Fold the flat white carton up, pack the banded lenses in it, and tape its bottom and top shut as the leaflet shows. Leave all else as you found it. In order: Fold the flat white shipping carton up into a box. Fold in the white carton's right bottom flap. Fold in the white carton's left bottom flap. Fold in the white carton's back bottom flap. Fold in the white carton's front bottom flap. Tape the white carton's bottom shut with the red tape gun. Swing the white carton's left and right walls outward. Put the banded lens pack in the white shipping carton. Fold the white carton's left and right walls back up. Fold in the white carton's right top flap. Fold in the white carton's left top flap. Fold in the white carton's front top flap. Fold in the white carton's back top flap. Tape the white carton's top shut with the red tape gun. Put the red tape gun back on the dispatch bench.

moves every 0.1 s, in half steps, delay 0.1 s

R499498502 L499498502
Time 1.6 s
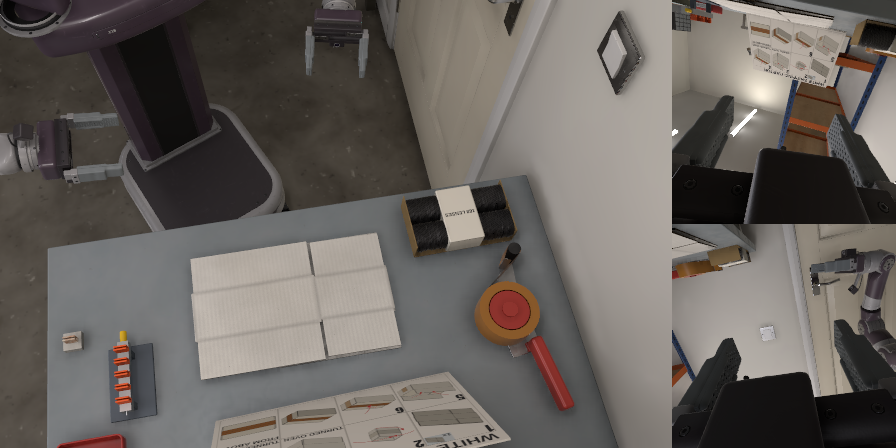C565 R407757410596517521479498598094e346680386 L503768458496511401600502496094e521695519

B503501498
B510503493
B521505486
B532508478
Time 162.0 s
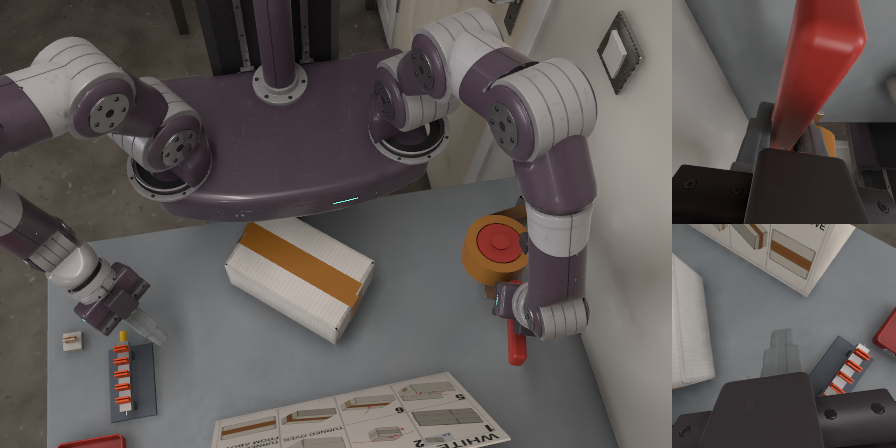C565 R434757321553576464443500418000e404643342 L573753337503592539400500509026e554642351

L555574480502468500500
L559582480502464498500
L559586482500464498500
L553592482500468498500
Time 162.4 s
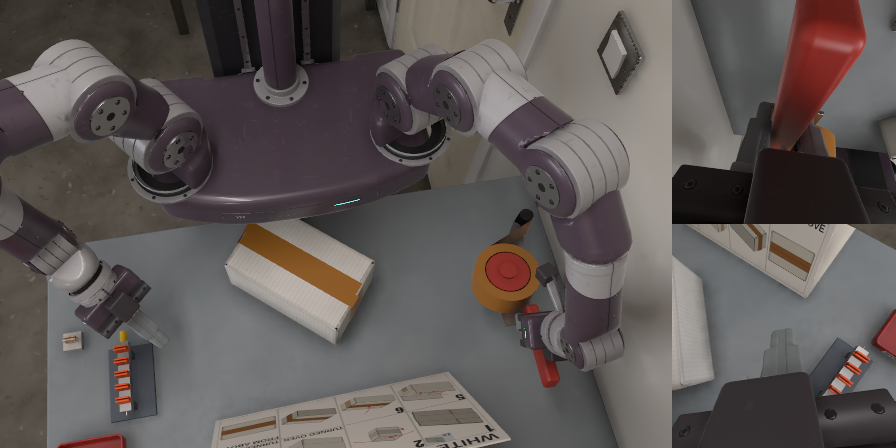C565 R435757321553577464443500418000e404643342 L584769332494592539401500486026e566656343

L543594485500474498500
L525590490500486498500
L508578497
L498556502500500500500
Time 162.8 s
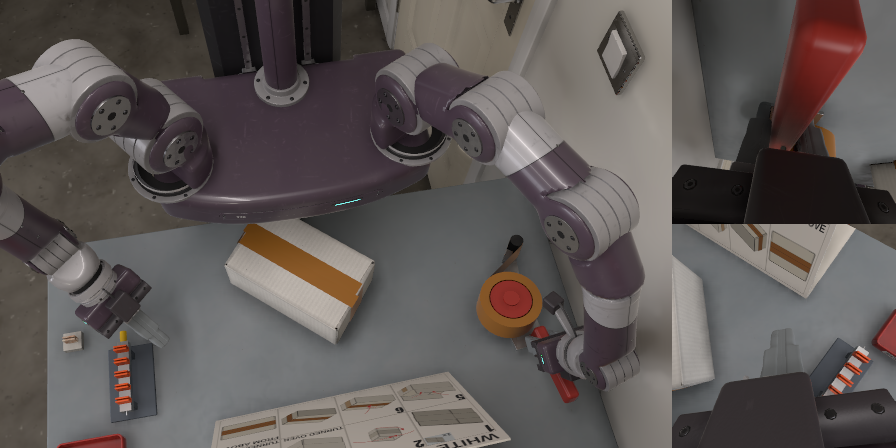C565 R435757321553577464443500418000e404643342 L592789329489592538404500471026e576676339

L496534504
L498526500
L500522500
hold
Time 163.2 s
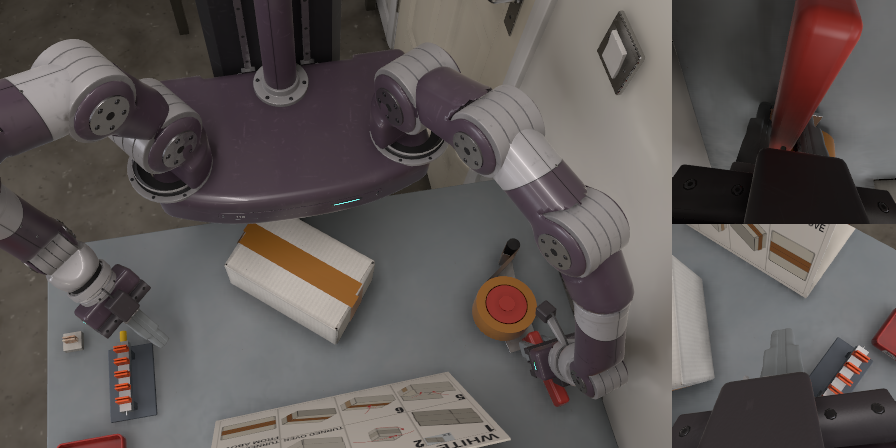C565 R435757321553576464443500418000e404643342 L591797329489591540404501471026e577685337

L500504500
hold
hold
R500498502500500500540 L500502502496498498534
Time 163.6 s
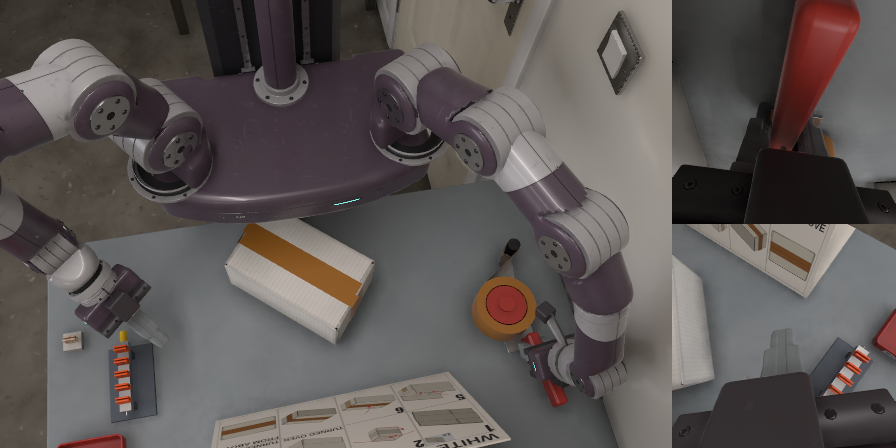C565 R435757321553576464443500417000e404643342 L591798329488591539404500471026e577686337

R500498502500500500540
R500498502500500500540
R498498502500500500529 L500498500
hold
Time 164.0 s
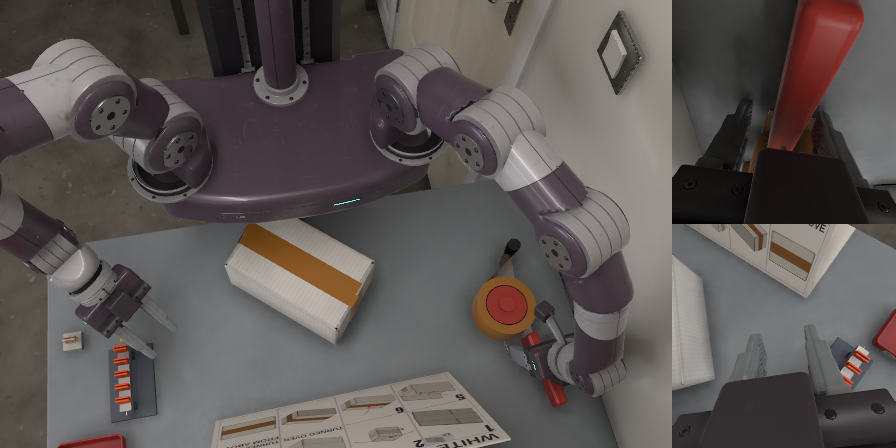C565 R435757321553577464443500417054e404643342 L591798330488592538405500470060e578686337

hold
R500500502 L498496502
L500476500
L500454500
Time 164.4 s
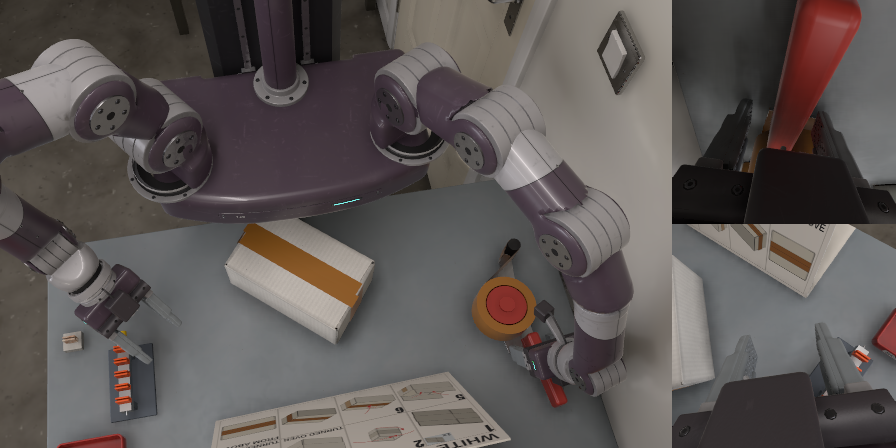C565 R435757321553577464443500418060e404643342 L591798329488592537405500470060e578686337

L498428500498500500500
L492410505496500498500
L479404513488500497500
L464408524482500495500
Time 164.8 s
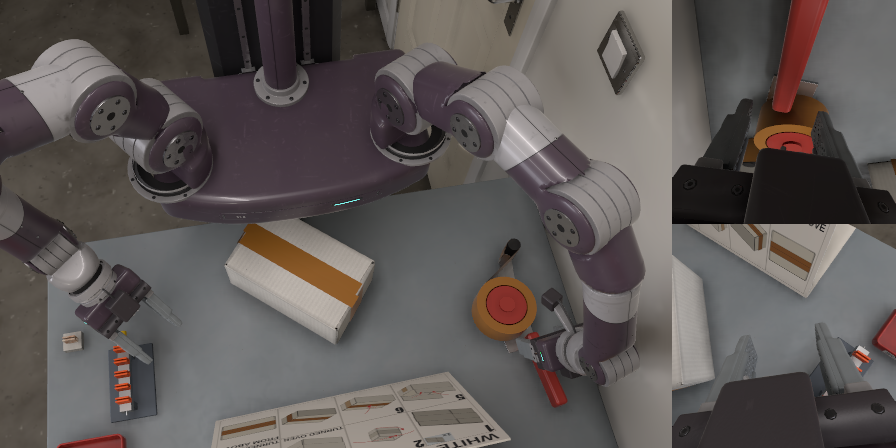C565 R435757321553577464443500418060e404643342 L590783329490593535405501470060e576673340

L454412535476500494500
L450416539474500494500
L449420539476500494500
L452428535478500493500
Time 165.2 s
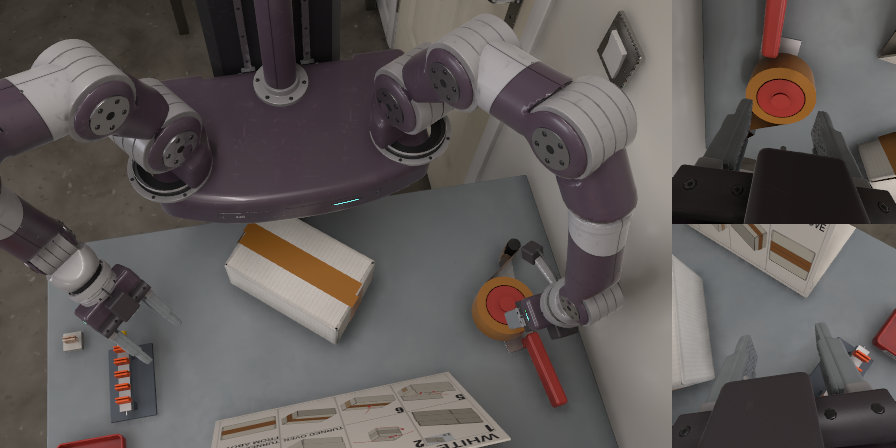C565 R435757321553577464444500417060e404643342 L581765336495598517405500470060e567650351

R500498500 L462442527482500495500
L473458522486500497500
L487478513
hold
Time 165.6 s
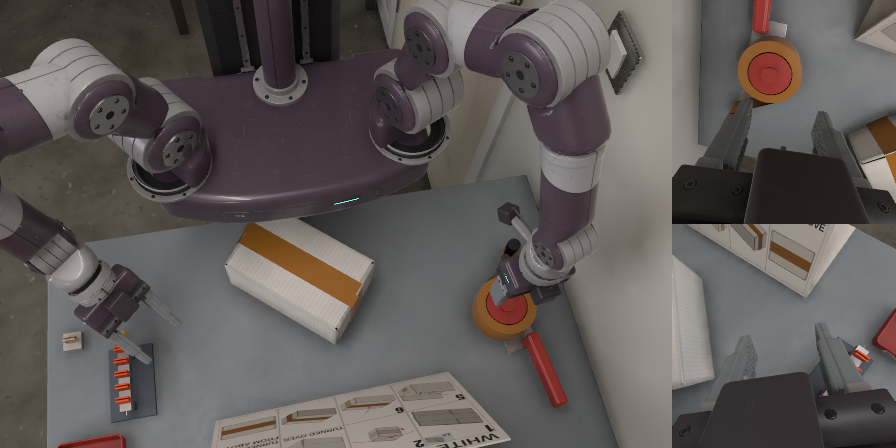C565 R435757321553577464444500417060e404643342 L574754342499600505405501470060e557636364

hold
hold
hold
hold
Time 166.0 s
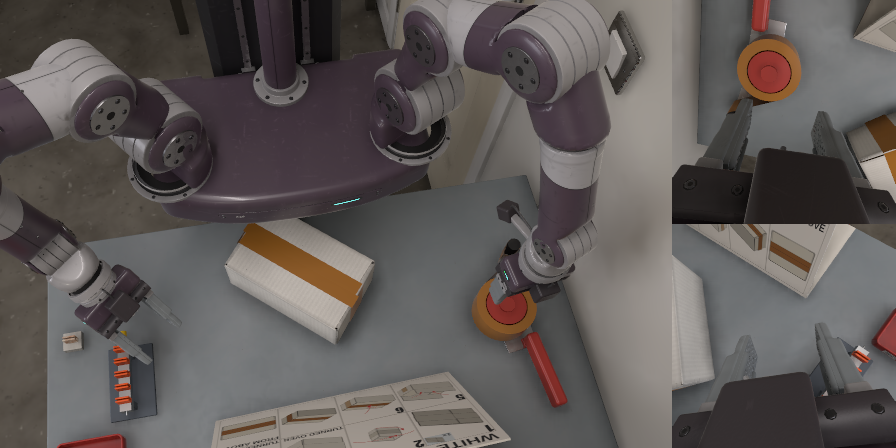C565 R435757321553577464443500418060e404643342 L574754342499600505405500470060e557635365

L500498502
L502498502
hold
hold
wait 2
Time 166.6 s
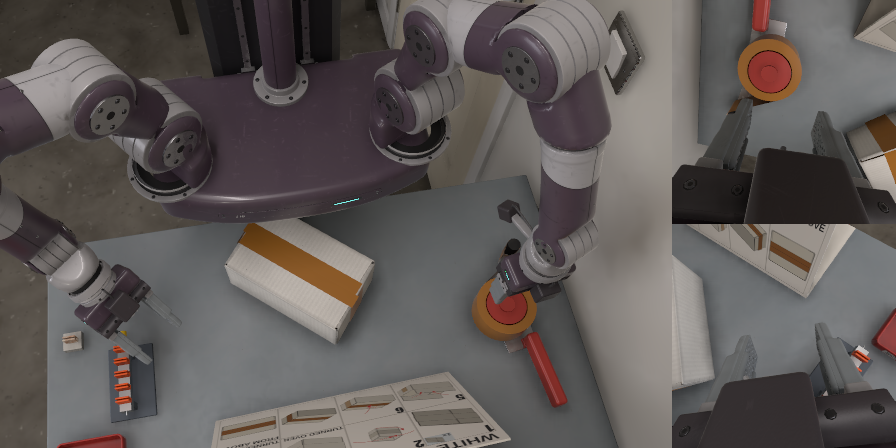C565 R435757321553577464443500418060e404643342 L574754342499600505405500470060e557635365

hold
hold
hold
hold
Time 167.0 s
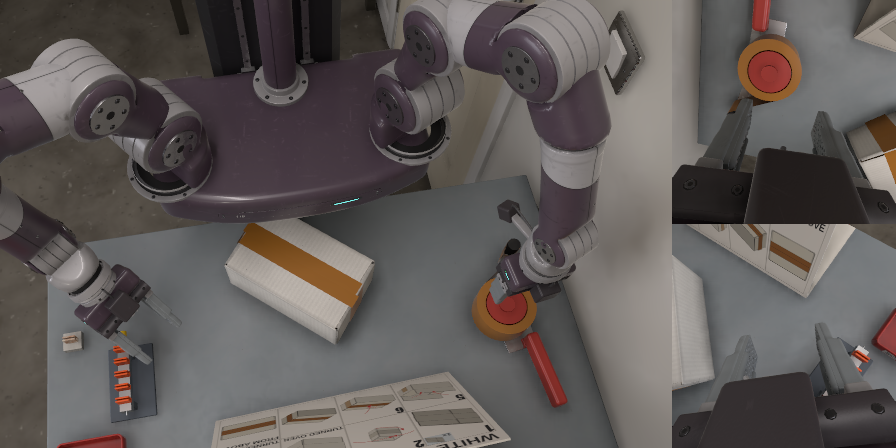C565 R435757321553577464443500418060e404643342 L574754342499600505405500470060e557635365

hold
hold
hold
hold
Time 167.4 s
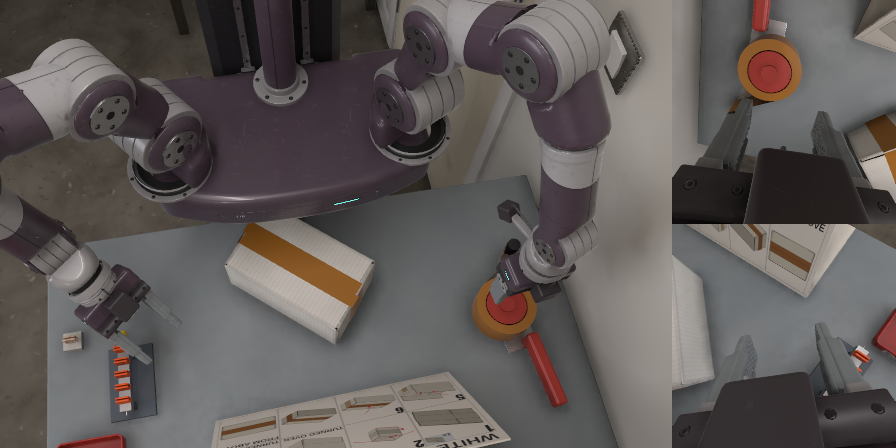C565 R435757321553577464443500418060e404643342 L574754342499600505405500470060e557635365

done
